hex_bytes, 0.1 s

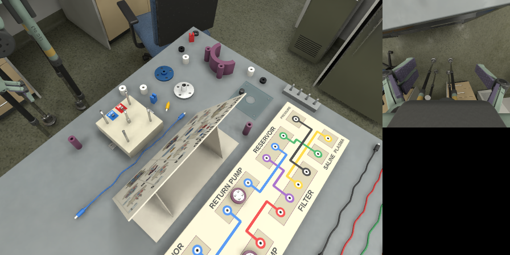R -567 673 426, 0 100 0, -77 0 -63, 120. Base. Camera 783, 2 88 47, 100 -3 0

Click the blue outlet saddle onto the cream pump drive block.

80080080080080080000180582F80D
